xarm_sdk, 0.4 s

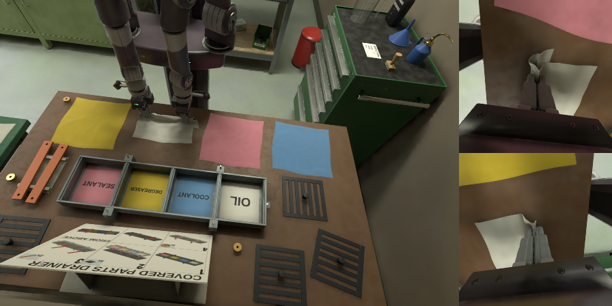R 278 -88 29, 1 0 -100, -100 0 -1, 6. L 279 82 31, 0 0 -100, 100 1 0, 7. Base. Camera 916 264 812, -53 2 -85, -9 99 8
right.set_servo_cartesian([277.8, -88.5, 29.4, -179.4, 0.1, -89.8])
right.set_gripper_position(55)
left.set_servo_cartesian([279.4, 81.6, 30.7, 179.8, 0.3, 90.5])
left.set_gripper_position(62)
base.move(0.0, 0.0, 0.0)

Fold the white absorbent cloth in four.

right.set_servo_cartesian([277.3, -88.5, 63.0, -179.5, 0.1, -89.8])
right.set_gripper_position(12)
left.set_servo_cartesian([279.6, 81.4, 64.1, 180.0, 0.2, 90.4])
left.set_gripper_position(42)
